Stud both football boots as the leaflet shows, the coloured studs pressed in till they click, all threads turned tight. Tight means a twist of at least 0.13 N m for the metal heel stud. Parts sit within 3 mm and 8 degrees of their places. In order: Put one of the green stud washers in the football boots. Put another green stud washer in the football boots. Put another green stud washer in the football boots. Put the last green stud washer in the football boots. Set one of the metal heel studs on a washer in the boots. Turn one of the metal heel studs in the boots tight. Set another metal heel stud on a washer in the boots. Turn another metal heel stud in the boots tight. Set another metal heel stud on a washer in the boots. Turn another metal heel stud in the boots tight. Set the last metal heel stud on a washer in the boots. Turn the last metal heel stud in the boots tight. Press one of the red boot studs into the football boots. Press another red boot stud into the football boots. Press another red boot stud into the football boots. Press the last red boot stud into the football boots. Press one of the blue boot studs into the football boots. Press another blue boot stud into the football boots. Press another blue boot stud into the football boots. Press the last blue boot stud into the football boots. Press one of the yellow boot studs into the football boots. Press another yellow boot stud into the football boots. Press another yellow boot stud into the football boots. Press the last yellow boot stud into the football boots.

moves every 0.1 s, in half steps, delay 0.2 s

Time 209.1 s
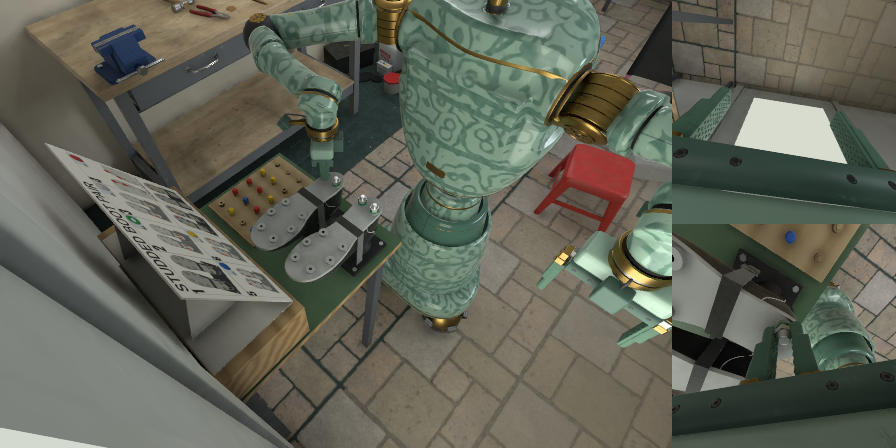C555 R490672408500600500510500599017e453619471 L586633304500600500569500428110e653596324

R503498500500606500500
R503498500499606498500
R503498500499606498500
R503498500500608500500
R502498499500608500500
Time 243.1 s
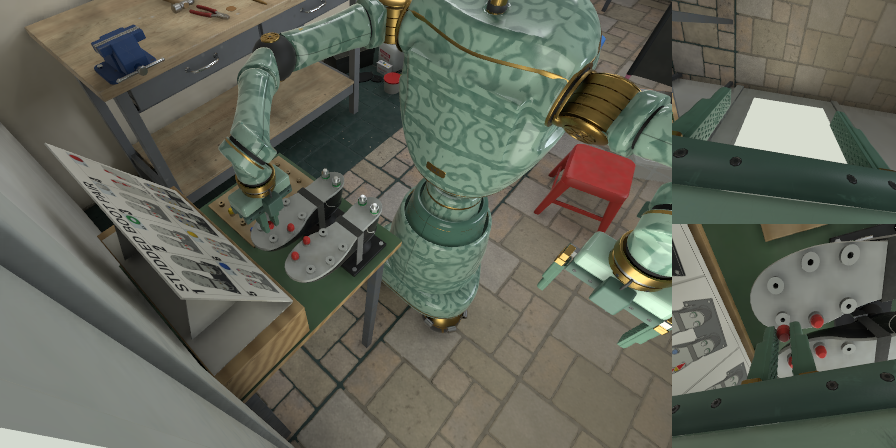C555 R463664363500600501568499573014e465612436 L586633304500600500569500428110e653596324

hold
R500502500
R498516501
R498530501
R501532502
R501526502
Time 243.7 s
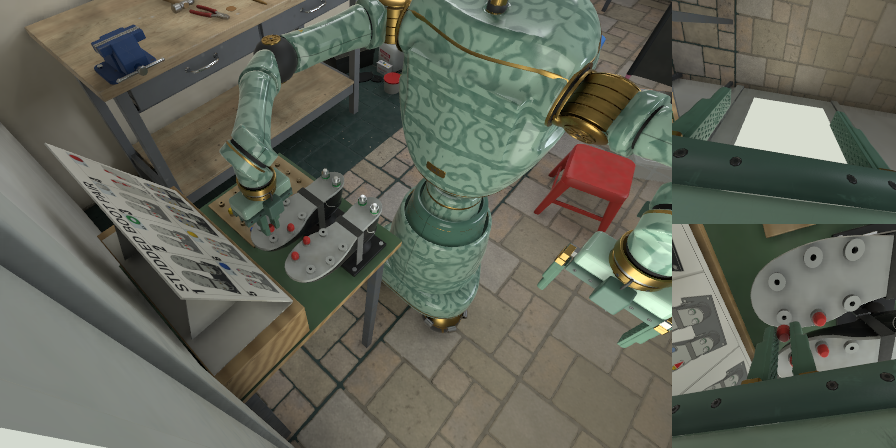C555 R463666363500600500568500574014e465613435 L586632304500600500569500428110e654596324

R501520502
R500514500
R500514500
R501516502
R501516502
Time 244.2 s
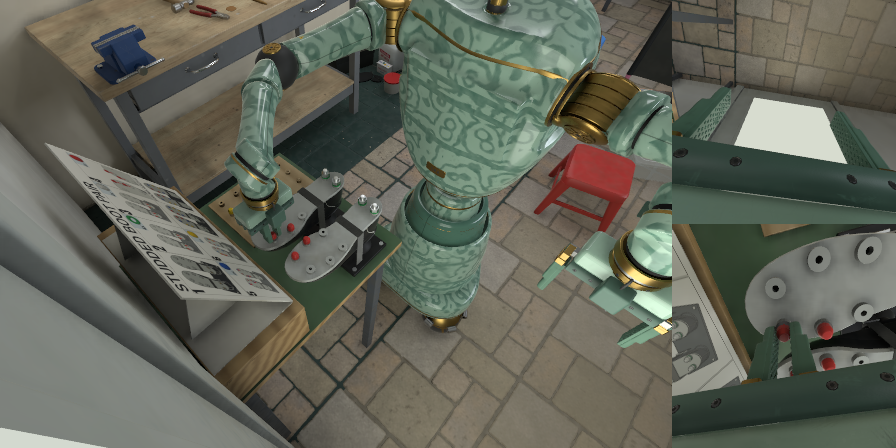C555 R463672363500600500568500573014e465617435 L586632304500600500569500428110e654596324

R501520502
hold
hold
R500506500
R500496500
R500492500
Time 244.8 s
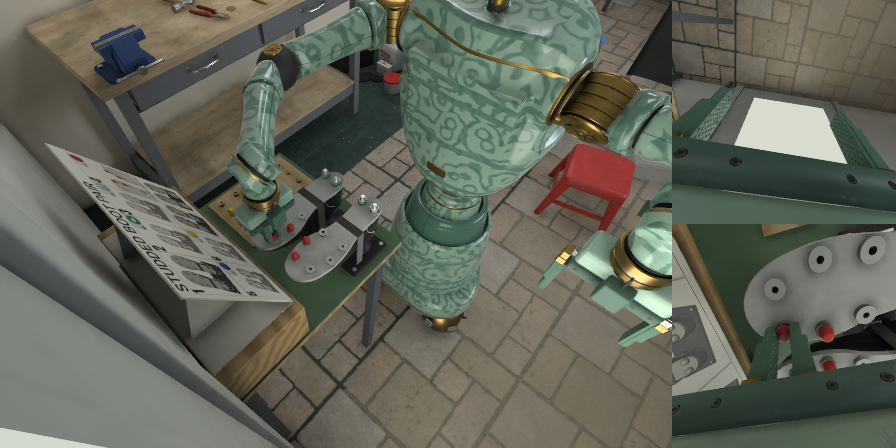C555 R463673363500600500568500573014e465618435 L586632305500600500569500428110e653596324

hold
hold
hold
R500492500500500500510
hold
R501494502
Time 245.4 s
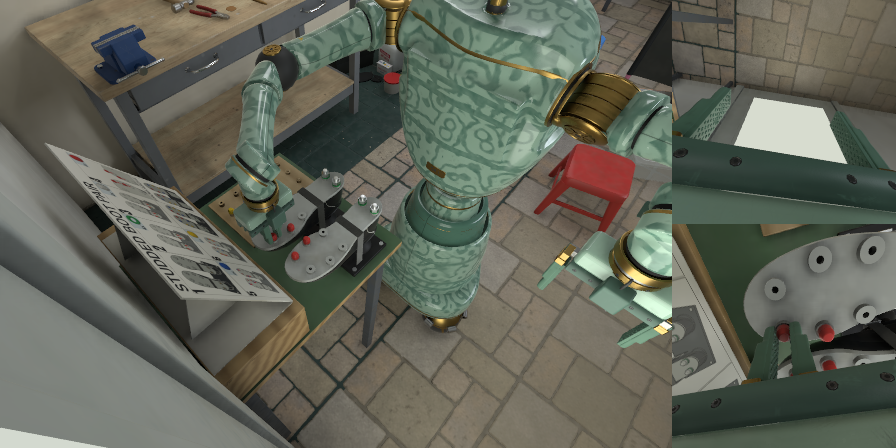C555 R463673363501600500568499573014e465618435 L586632304500600500569500428110e654596324

R501482502
R498464504
R486448525
R474446549500500500504
R460466571
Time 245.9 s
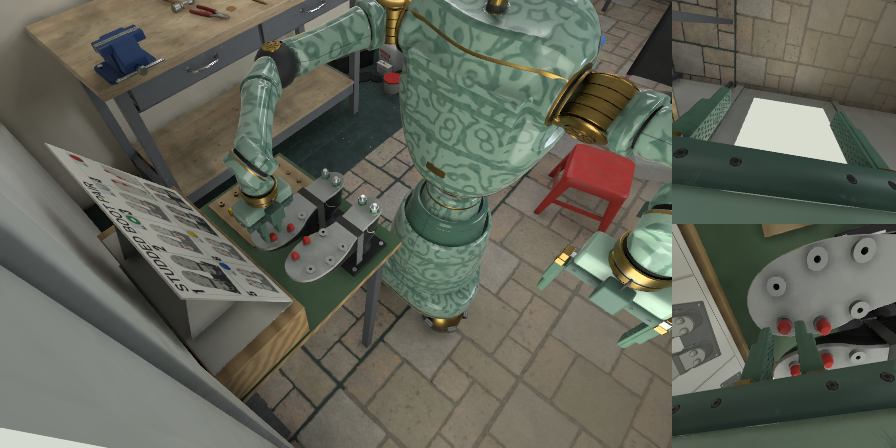C555 R463669363501600500568499573024e465615435 L586633304500600500569500428110e654596324

R454492586
R450510591
R449522589
R453538584
R460554577
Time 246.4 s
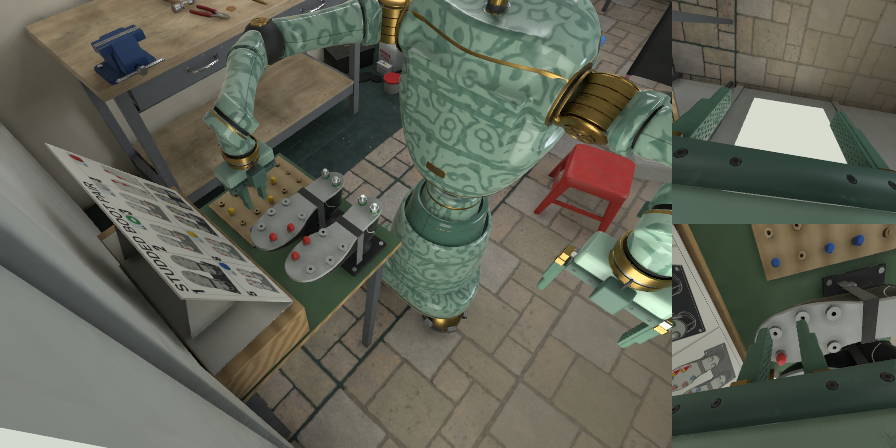C555 R452662381500600500568500573028e456612454 L586633304500600500569500428110e654596324

R464568569
R466576562e497534554
R468578558
R470578557
R472570550
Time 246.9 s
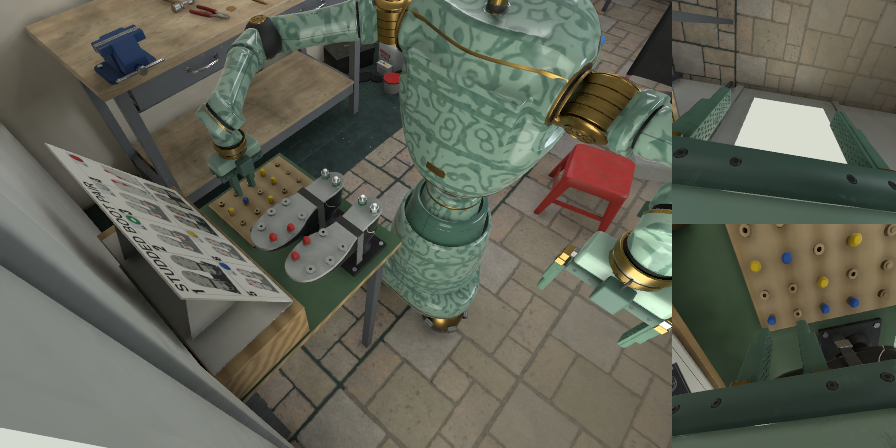C555 R441677400501600500568499573028e453621472 L586632304500600500569500428110e654596324

R476560542
R486544528
R492526516
R496512505
hold
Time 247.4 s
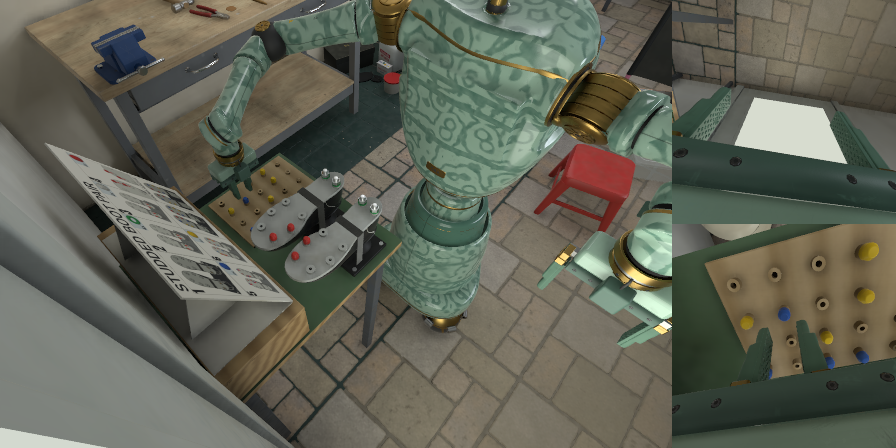C555 R434695412501600500568499573028e454629481 L586632304500600500569500428110e654596324

hold
hold
R503514500
R503530500
R500532500
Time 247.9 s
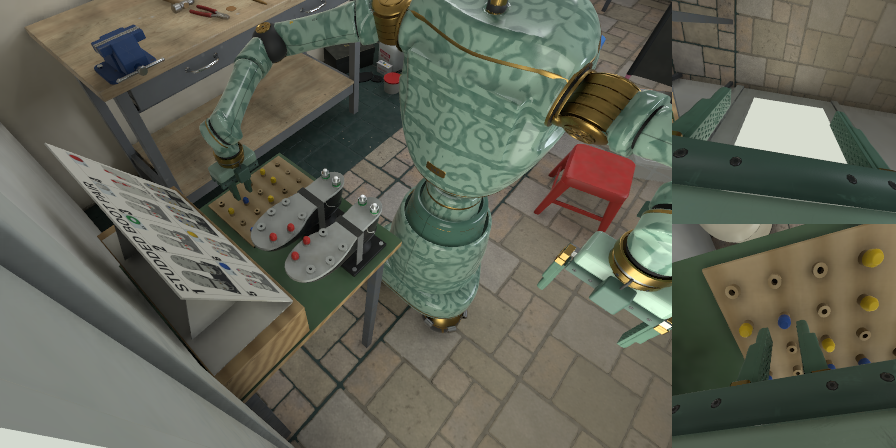C555 R434697413501600500568500573028e455629481 L586632304500600500569500428110e653596324

R500522500
R501512502
R501508502
hold
hold
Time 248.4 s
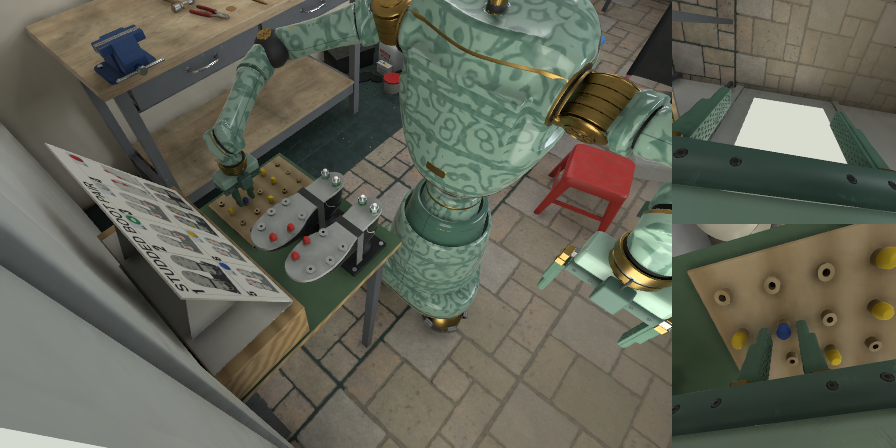C555 R434704413501600500568499573028e455633480 L586632304500600500569500428110e653596324

R500498500500500500472
hold
hold
hold
R501498502
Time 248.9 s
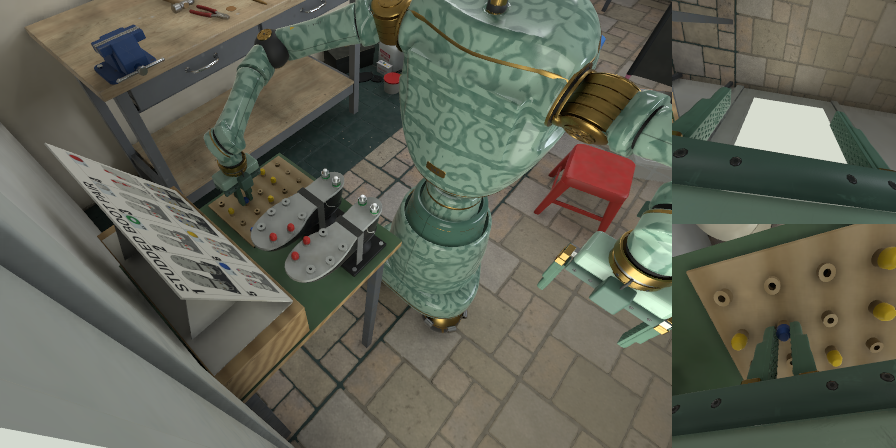C555 R434704413501600500568499573014e455633480 L586632304500600500569500428110e654596324

R501488502
R500474500
R505450494
R514426482
R527416465
R536414451
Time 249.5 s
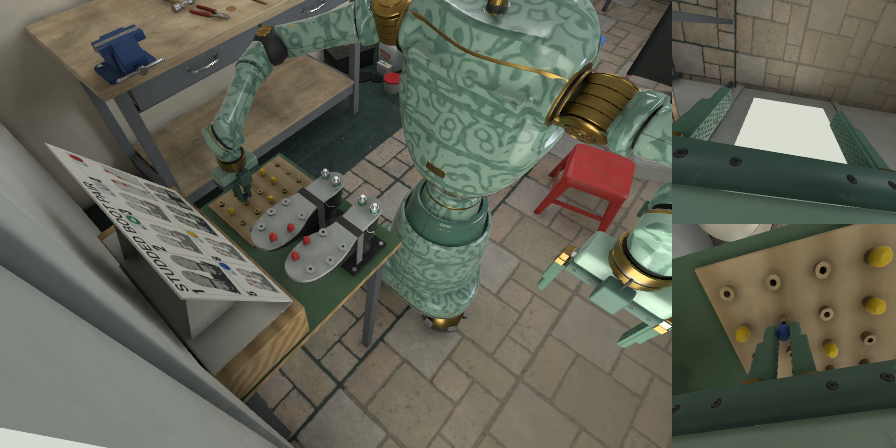C555 R434698412501600500568500573014e455630481 L586632304500600500569500428110e654596324

R540412443
R542414442
R545422437
R549432432
R556450424
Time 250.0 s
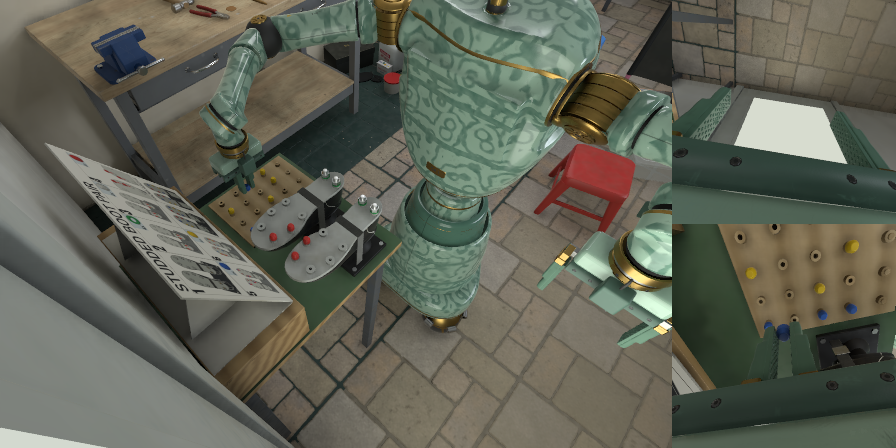C555 R443675400500600500568500573014e453620472 L586633304500600500569500428110e653596324

R560468416
R563482414
R565488410
R564492411
R565492410
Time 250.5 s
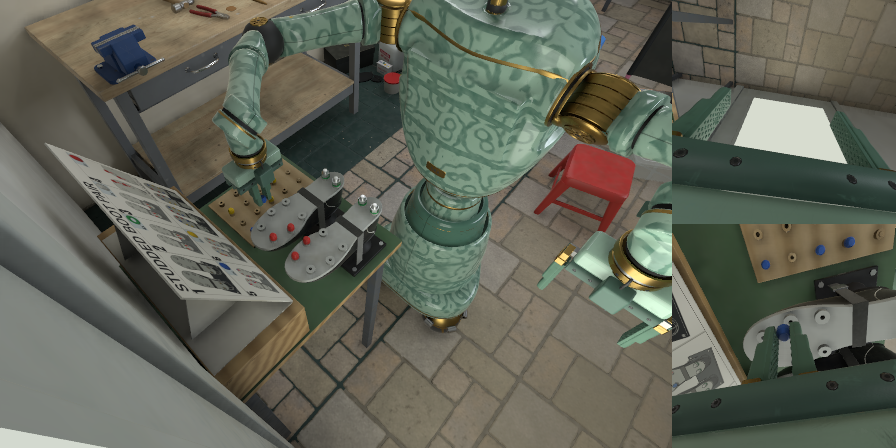C555 R459663379501600501568499573014e457612451 L586632304500600500569500428110e653596324

R565494410
R565498413
R558504423
R548510433
R533512454
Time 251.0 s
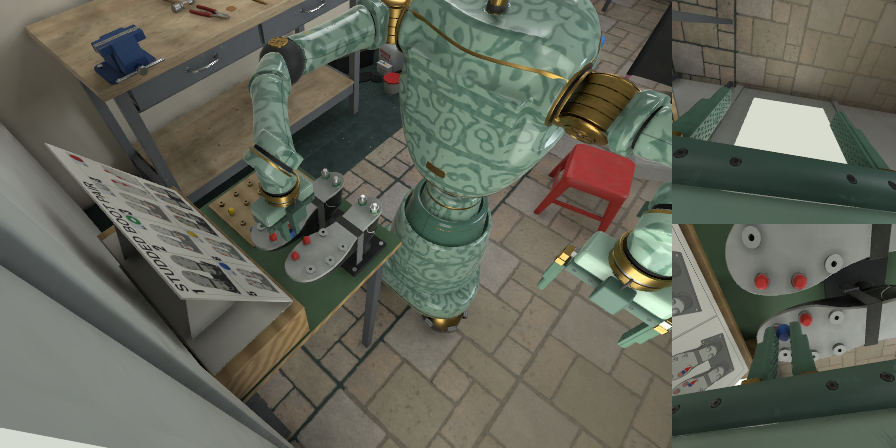C555 R476662355501600501568498573014e471611427 L586632304500600500569500428110e653596324

R522508472
R509504488
hold
hold
hold
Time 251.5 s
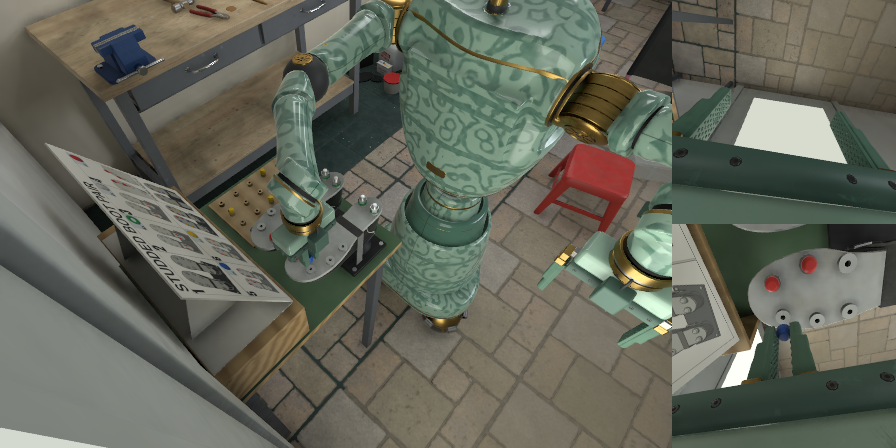C555 R484664344501600501568499573014e482612416 L586632304500600500569500428110e653596324

R500514500
R500530500
R502534499
R500526500498500501500
R500518500
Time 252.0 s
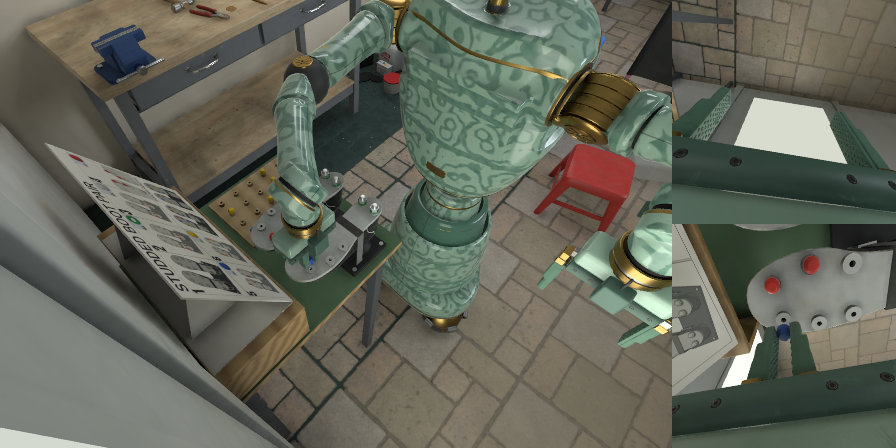C555 R484667344501600501568499573014e482614416 L586632304500600500569500428110e654596324

R500514503
R501514502
R500516500
R500516500
R500520500
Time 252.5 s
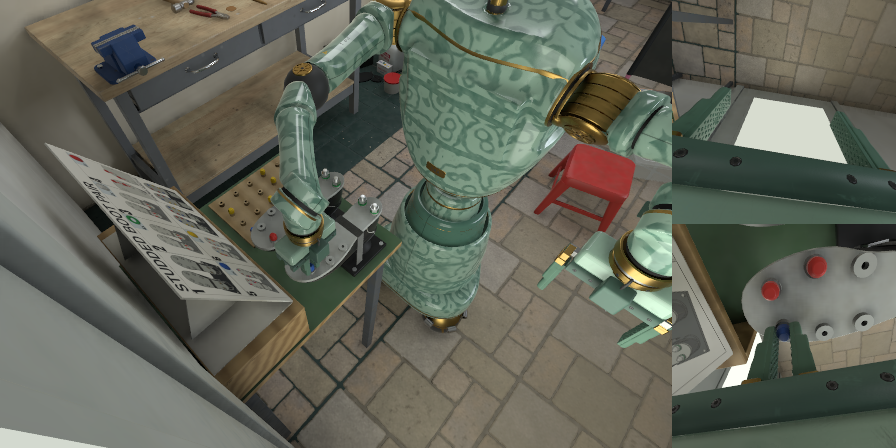C555 R484673344500600500568500573014e482617416 L586632304500600500569500428110e654596324

hold
hold
R500506500
R500496500
R500492500
hold
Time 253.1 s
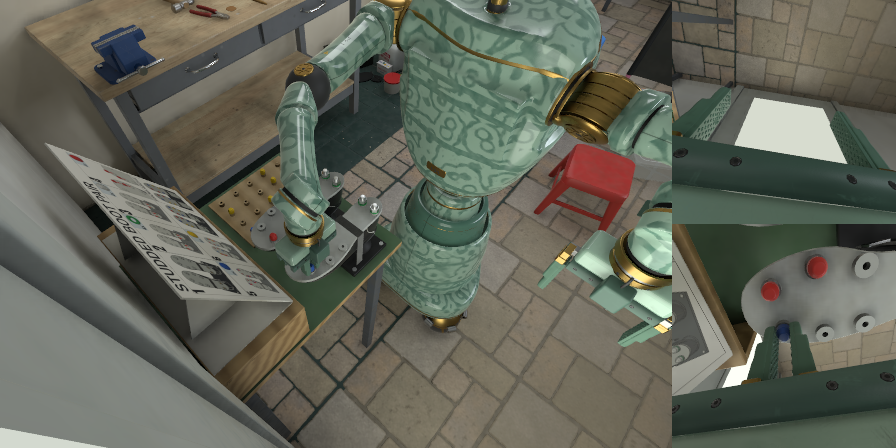C555 R484673344500600500568500573014e482617416 L586633304500600500569500428110e653596324

hold
hold
R500492500500500500510
hold
hold
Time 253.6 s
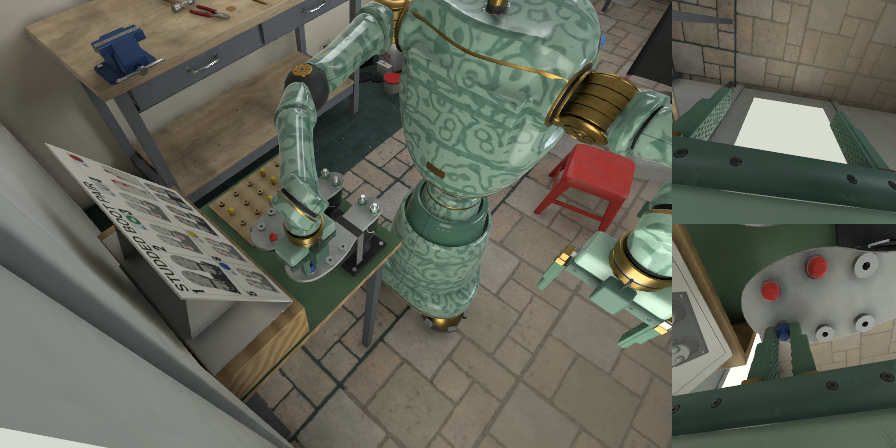C555 R484673344501600500568499573014e482617416 L586632304500600500569500428110e654596324

hold
R500498500
R501480502e498482501
R500462507
R493450535
R487446564500500500504
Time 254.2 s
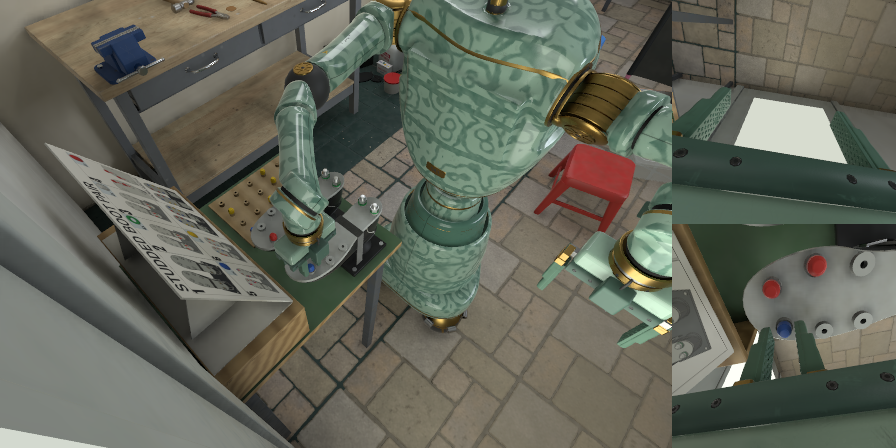C555 R484671343500600500568500573024e482615416 L586633304500600500569500428110e654596324

R479462590
R478482605
R478496608
R477500611
R477500611
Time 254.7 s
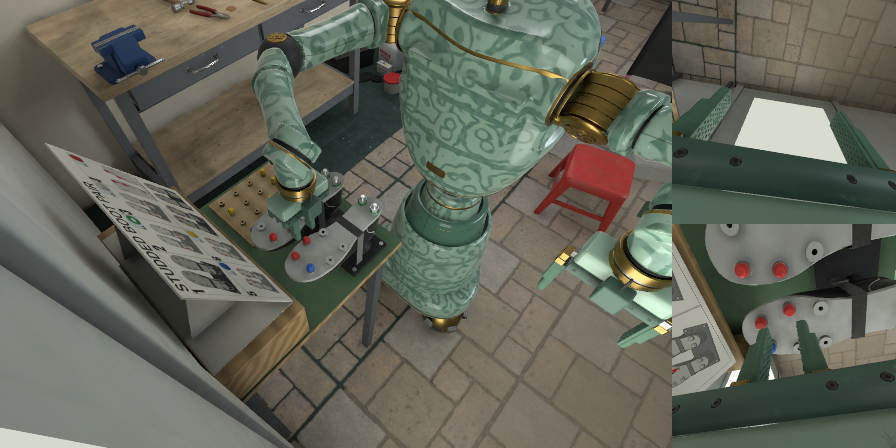C555 R480660361500600499568501573028e466609433 L586632304500600500569500428110e654596324

R476500612
R477500614
R477502611
R477508611
R480522604
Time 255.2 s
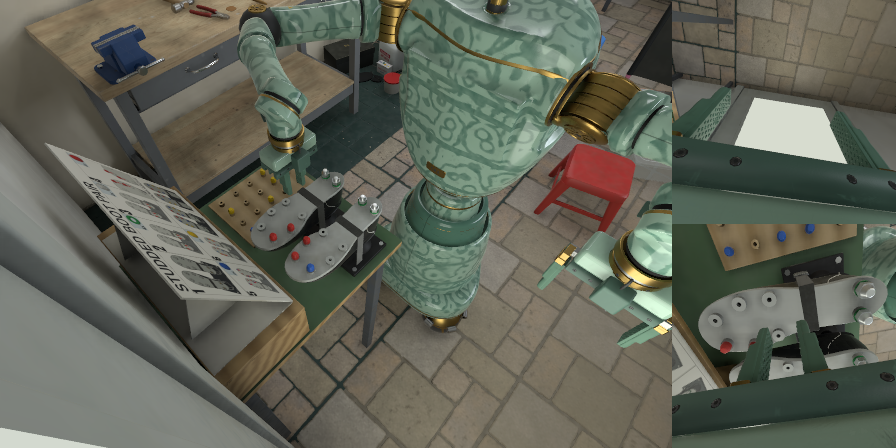C555 R474660390500600499568501573028e454608461 L586632304500600500569500428110e654596324

R485552581
R489582555
R492602530
R497606512
R501598504
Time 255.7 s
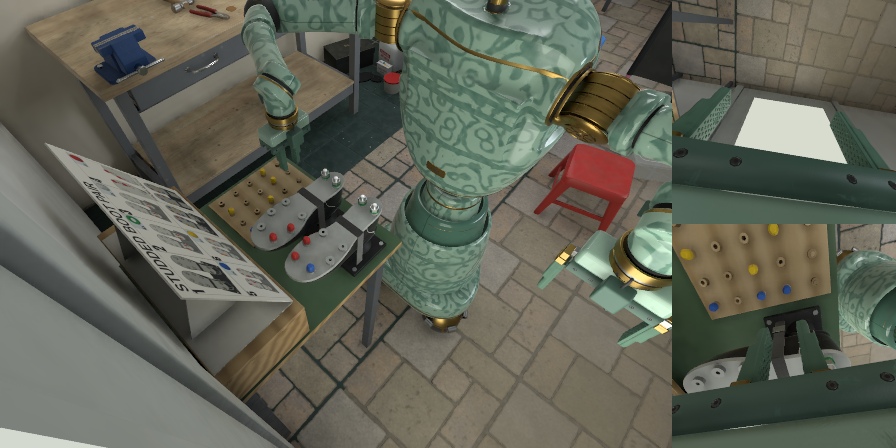C555 R469671414500600500568500573028e453615485 L586632304500600500569500428110e654596324

R502584503
R500558503
R501536502
R502516499
R500504500
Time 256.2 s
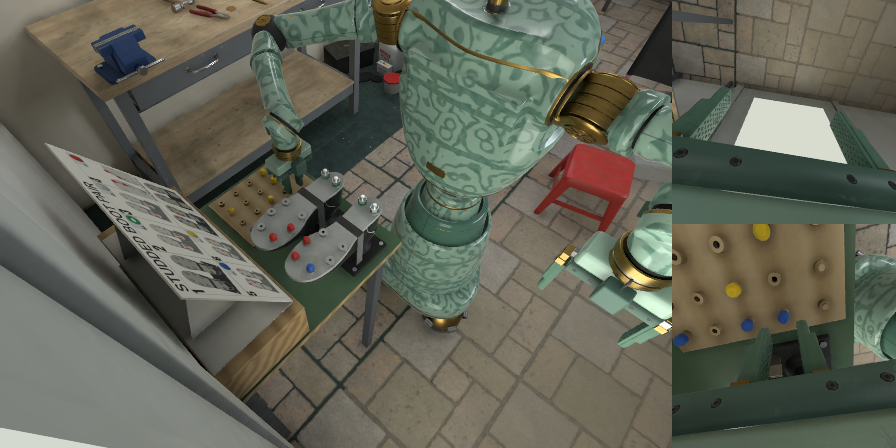C555 R468694415501600501568499573028e454627486 L586632304500600500569500428110e654596324

hold
hold
R500516500
R500532500
R501532502
R501520502
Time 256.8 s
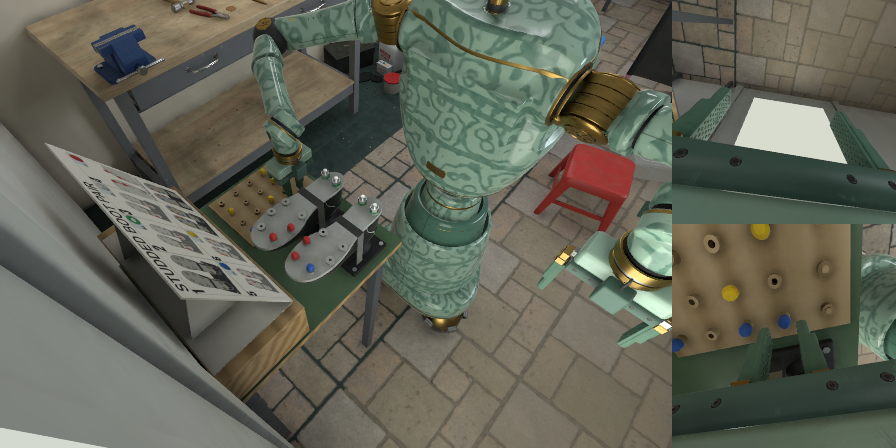C555 R468698415500600500568500573028e455629486 L586632304500600500569500428110e654596324

R501514502
R500508500
hold
hold
R501500502500500500472
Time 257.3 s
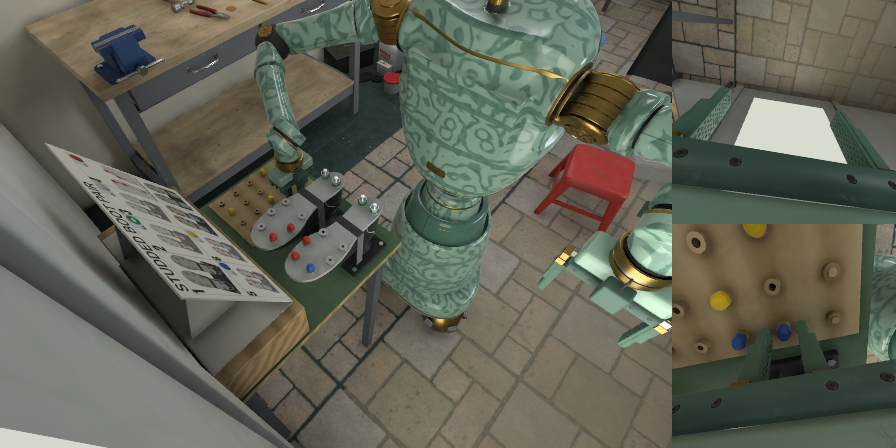C555 R468704415501600500568500573028e456632485 L586632304500600500569500428110e654596324

hold
hold
hold
R500498500
R500488500
R500474500
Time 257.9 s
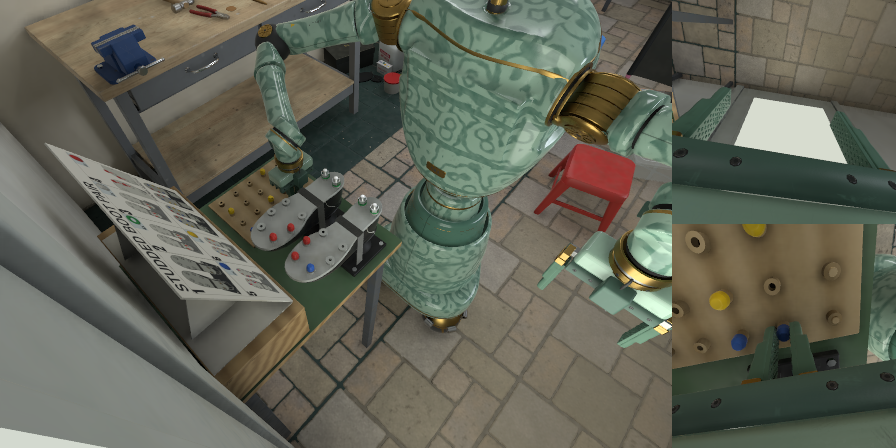C555 R468704415501600500568500573014e456632485 L586632304500600500569500428110e654596324

R500448500
R500424500
R502408499
R503398498
R503396498
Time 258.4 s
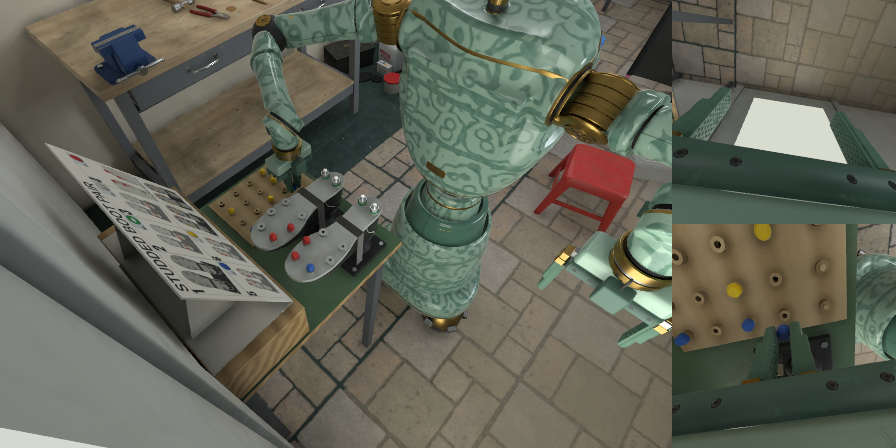C555 R468691415500600500568500573014e454627486 L586632304500600500569500428110e654596324

R504398492
R515408469
R526426444
R534456421
R540480409
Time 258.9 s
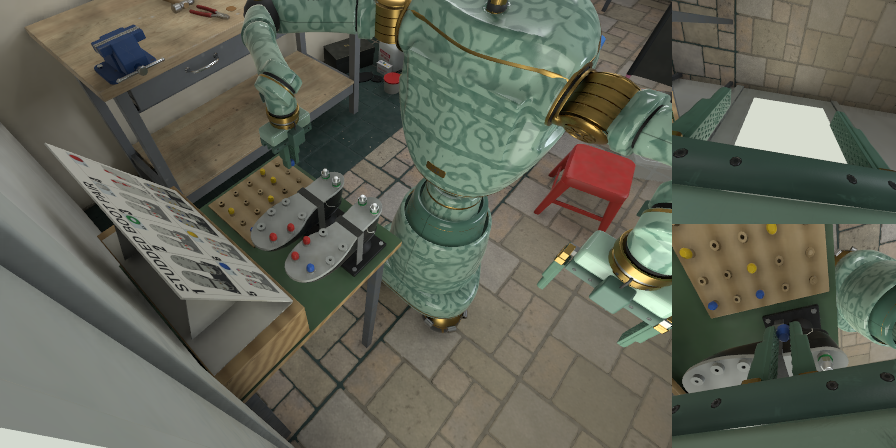C555 R470665411500600500568500573014e453613483 L586632304500600500569500428110e653596324

R543496406
R543500406
R543502404
R543504406
R539508414
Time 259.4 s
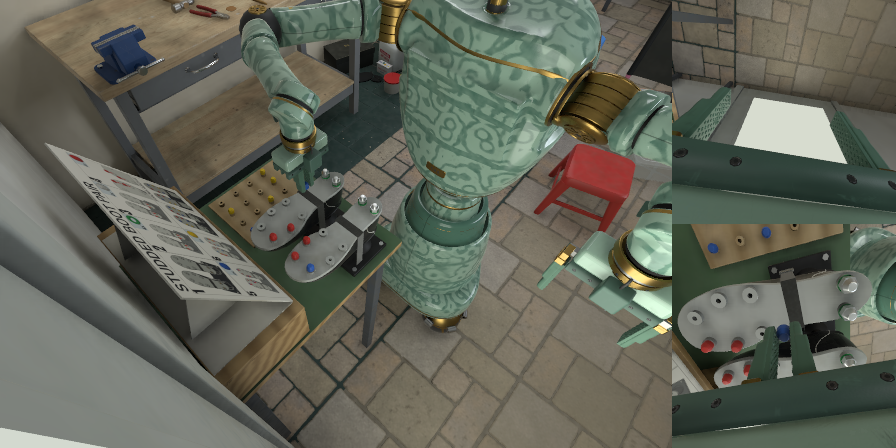C555 R481661387500600501568499573014e455608457 L586632304500600500569500428110e653596324

R532512429
R522512449
R513508471
R508504487
R502500496
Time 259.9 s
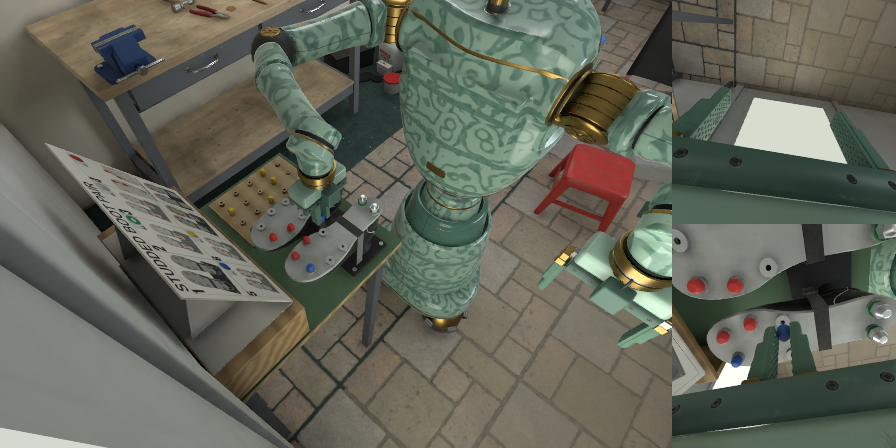C555 R490664368500600501568499573014e464609437 L586633304500600500569500428110e653596324

hold
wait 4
R500500503
hold
hold
hold
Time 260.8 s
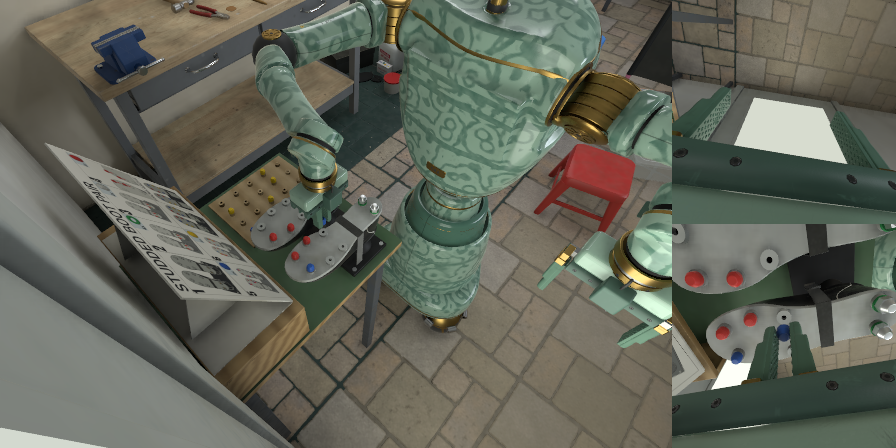C555 R490664367500600500568499573014e465610435 L586633304500600500569500428110e654596324

R500516500
R500532500
R501532502
R501524502
R501518502
R500516500
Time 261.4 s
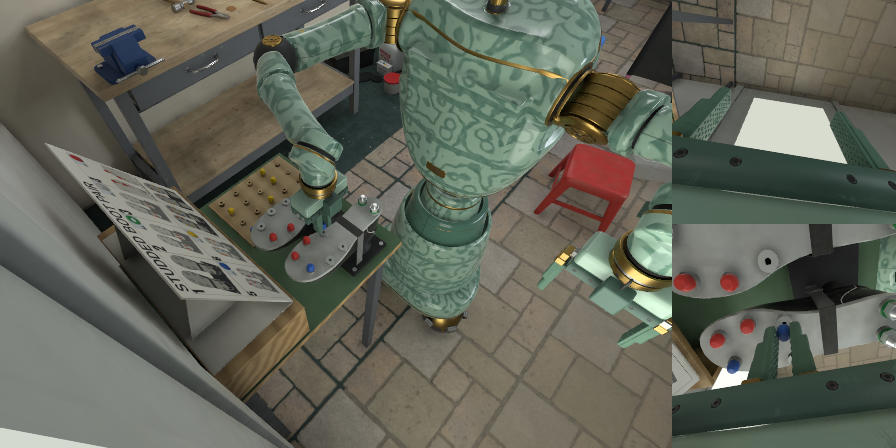C555 R490669367500600501568499573014e465613435 L586633304500600500569500428110e654596324

R500516500
R500516500
R501516502
R501520502
hold
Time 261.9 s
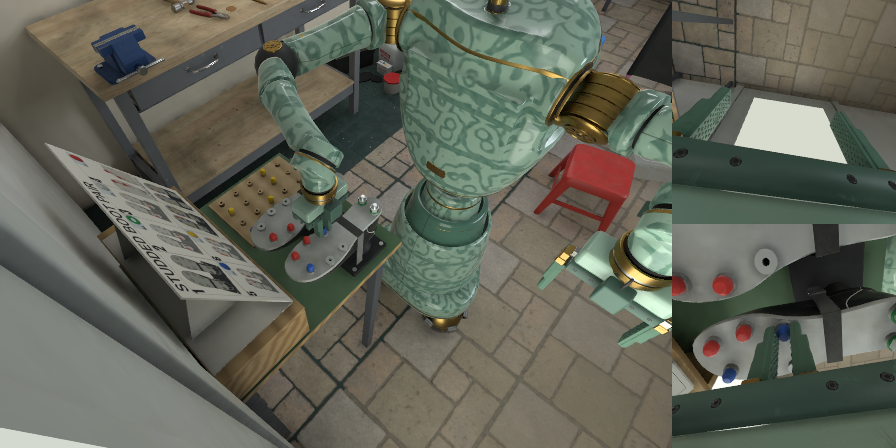C555 R490673367500600500568500573014e465616435 L586632304500600500569500428110e654596324

hold
R498506501
R500496503
R501494502
hold
R500492500
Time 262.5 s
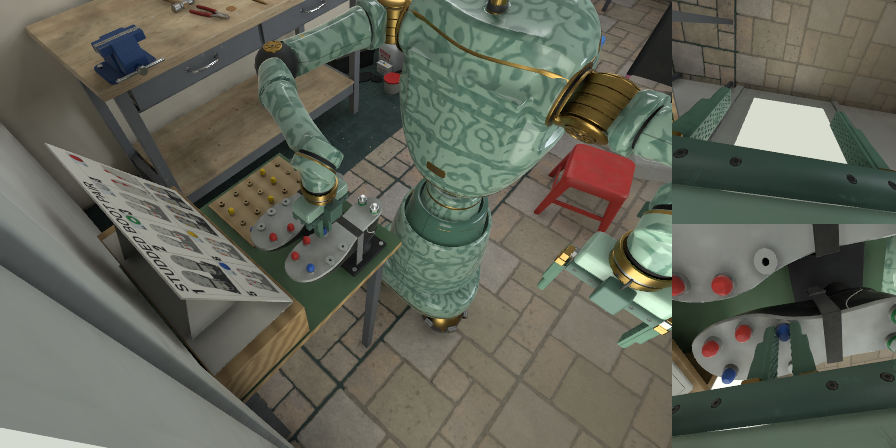C555 R490673367501600500568499573014e465616435 L586633304500600500569500428110e654596324

hold
R500492500500500500510
hold
hold
hold
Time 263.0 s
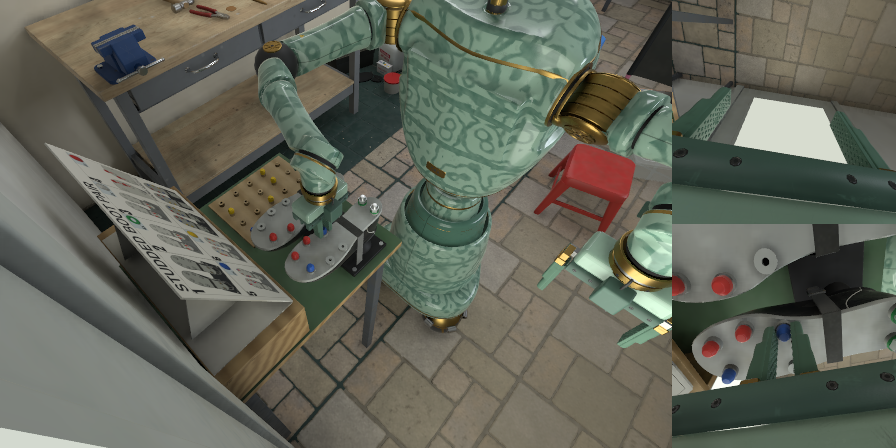C555 R490673367501600500568499573024e465616435 L586632304500600500569500428110e654596324

R501498502
R501482502
R498462507
R480448527
R462446553500500500504
R446462575
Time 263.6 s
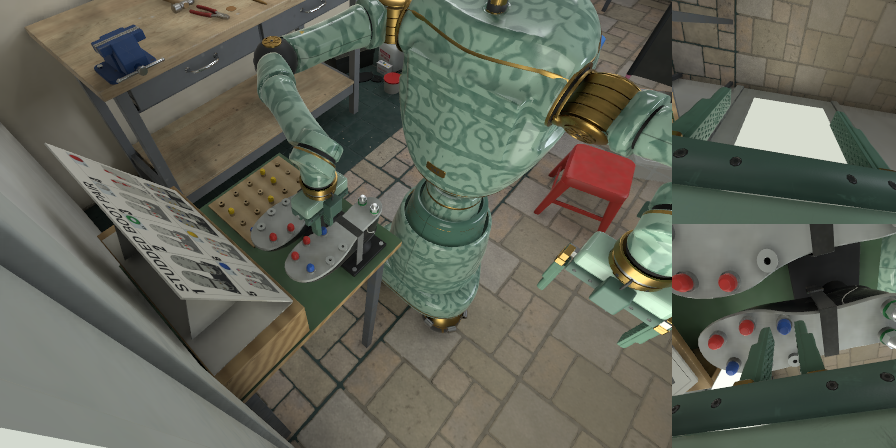C555 R490668367500600500568499573024e465612435 L586633304500600500569500428110e653596324

R435482587
R432496590
R432500590
R433508591
R438520588
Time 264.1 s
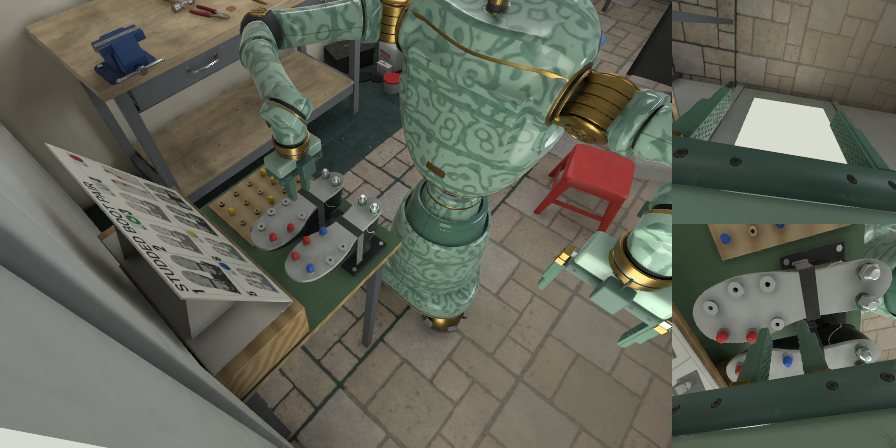C555 R475660386500600500568500573028e456608456 L586632304500600500569500428110e654596324

R449550572
R465580548
R482602523
R494606509
R498600504
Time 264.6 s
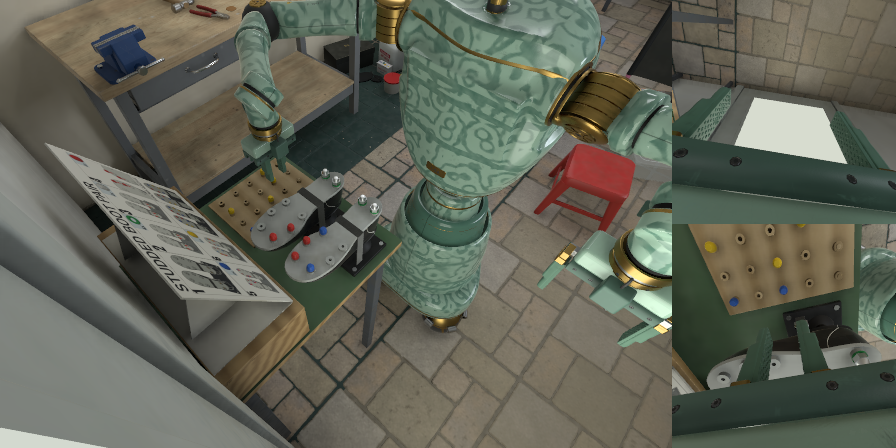C555 R461671405501600500568499573028e453615477 L586632304500600500569500428110e654596324

R500584503
R501560502
R500536500
R500516500
hold
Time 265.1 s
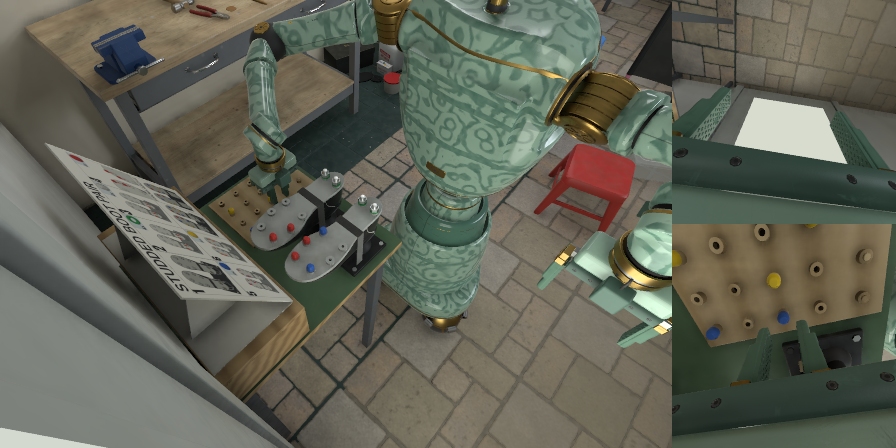C555 R460695406501600501568499573028e454628478 L586632304500600500569500428110e654596324

hold
hold
R500514500
R500530500
R501532502
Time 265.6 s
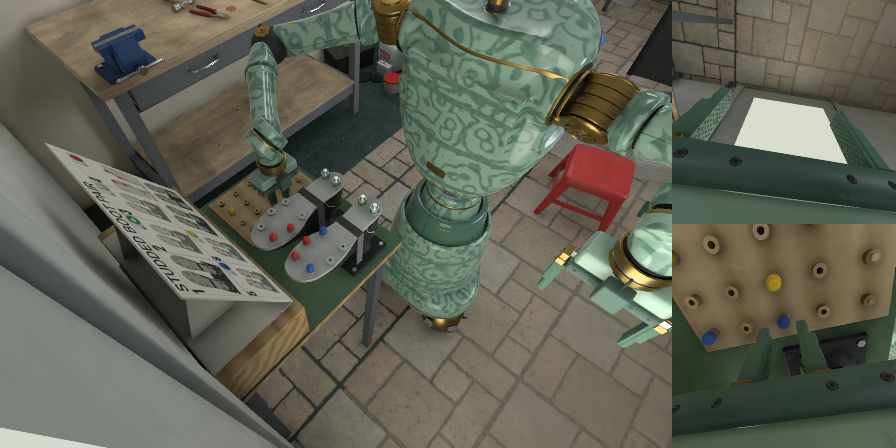C555 R460697406501600500568500573028e454629478 L586632304500600500569500428110e654596324

R501522502
R500512500
R502508499
hold
R501502502
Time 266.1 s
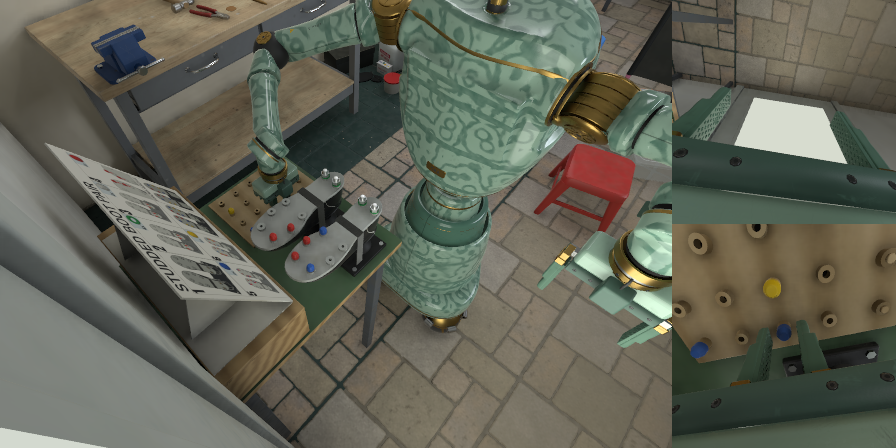C555 R460703406501600500568499573028e455633477 L586632304500600500569500428110e654596324

R501500502500500500472
hold
hold
hold
R500496500
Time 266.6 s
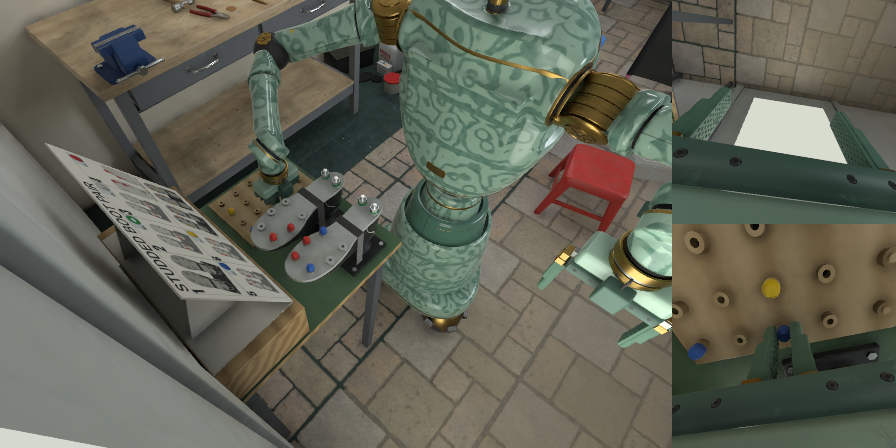C555 R460704406501600500568499573014e455633477 L586632304500600500569500428110e654596324

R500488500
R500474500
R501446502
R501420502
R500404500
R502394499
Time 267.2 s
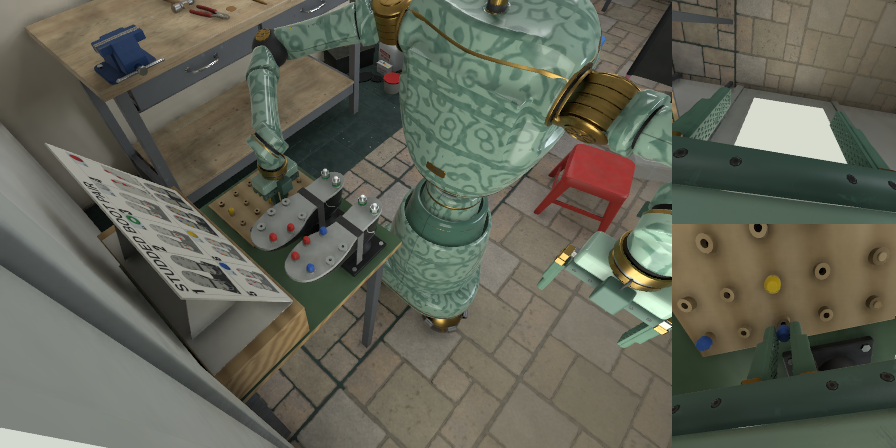C555 R460698406501600500568500573014e455630478 L586633304500600500569500428110e654596324

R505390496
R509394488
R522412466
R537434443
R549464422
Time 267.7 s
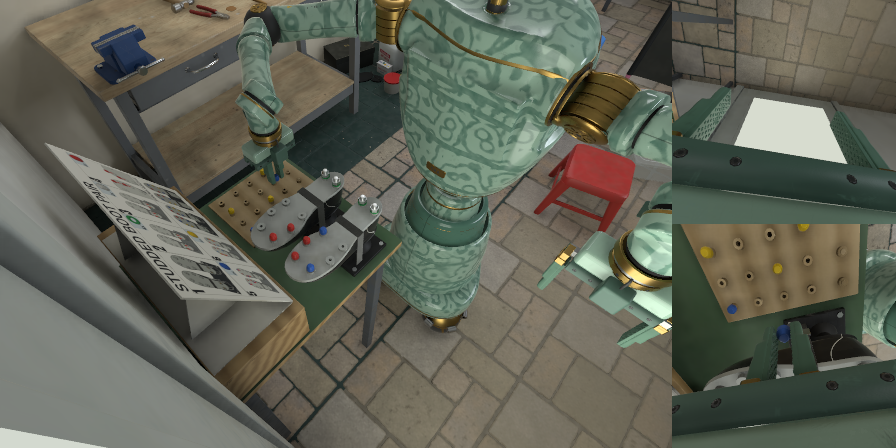C555 R460670405500600500568500573016e453616478 L586632304500600500569500428110e654596324

R553488414
R552504419
R545510432
R532512452
R519508471
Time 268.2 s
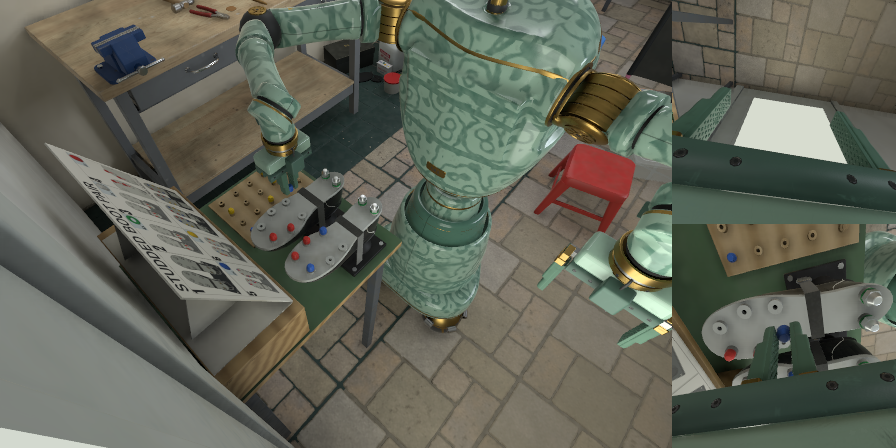C555 R473662386501600501568499573014e456609456 L586633304500600500569500428110e653596324

R509504488
R503502498
hold
hold
R500516500
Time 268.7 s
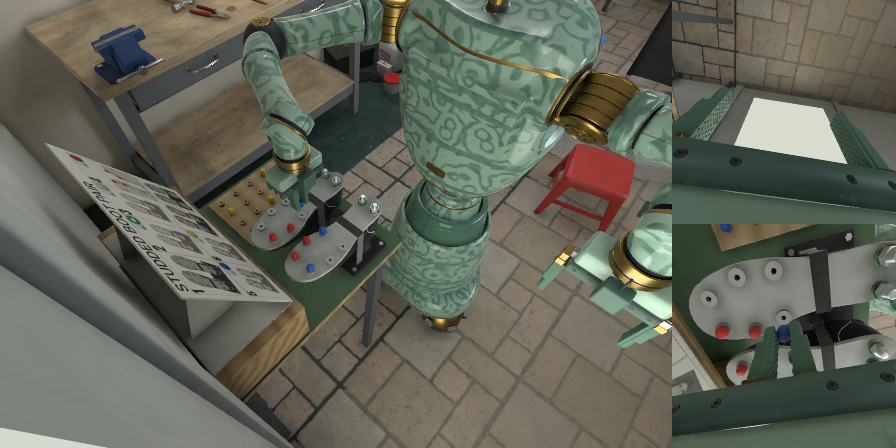C555 R478664378501600501568499573014e458610448 L586632304500600500569500428110e653596324

R501532502
R500534503
R498524501
R500518500
R500514500
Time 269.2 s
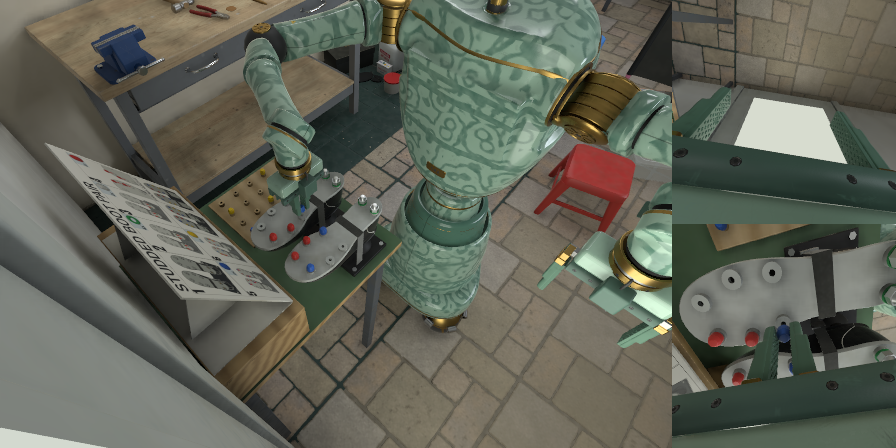C555 R477669378501600501568499573014e458614448 L586633304500600500569500428110e654596324

R501516502
R501516502
R501516502
R501520502
hold
